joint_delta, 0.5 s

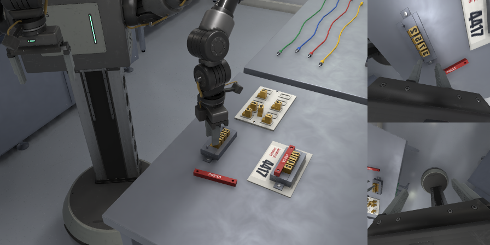R joints 143 -5 -116 90 -58 53 -172, 457 17 318, 0 0 -100, 0 -100 0, 110. L joints -43 135 19 118 -47 13 74, 440 423 77, 0 0 -100, 96 28 0, 32. Torso joints 705. Camera 1260 333 779, -79 1 -62, 5 100 -5

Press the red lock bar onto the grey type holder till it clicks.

R499501500501500499500500 L435555564432500531307500
